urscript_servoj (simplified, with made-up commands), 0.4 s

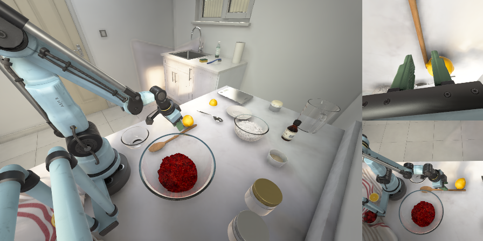R joints -1 -2 141 0 66 1, 338 4 71, 41 0 -91, -1 100 0, 32. Camera 54 -373 478, 49 61 -62, 78 -63 0
servoj([-0.0149, -0.0283, 2.4545, -0.0059, 1.1530, 0.0087])
rq_move(167)

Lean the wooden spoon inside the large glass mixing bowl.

servoj([-0.0150, 0.1054, 2.5972, -0.0054, 1.1534, 0.0126])
